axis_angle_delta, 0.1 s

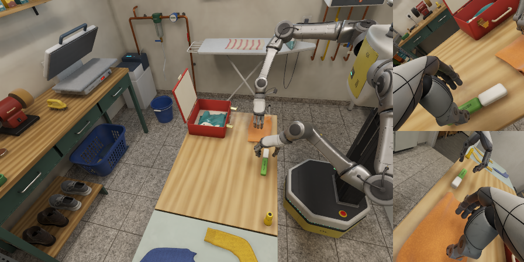R 533 62 59, -5 2 -100, -2 100 2, 66, tips 12 10 134, 25 92 135, 6 92 135, -11 92 131. L 478 326 84, 2 -3 -100, -100 -1 -2, 53, tips 13 -16 134, 25 -86 136, 7 -85 135, -12 -87 131. Base. Camera 518 1099 934, 29 -68 -67, -95 -31 -10

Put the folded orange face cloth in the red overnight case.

right position: -0.1 0.0 -1.2; rotation: -0.10 -0.77 -0.63 0.1; gripper: 6.6; thumb: 0.0 0.0 0.0; middle: 0.0 -0.1 0.0
left position: 0.0 0.0 0.0; gripper: 5.3; thumb: 0.0 0.0 0.0; middle: 0.0 -0.1 0.0; ring: 0.0 0.0 0.0
base: 0.0 0.0 0.0
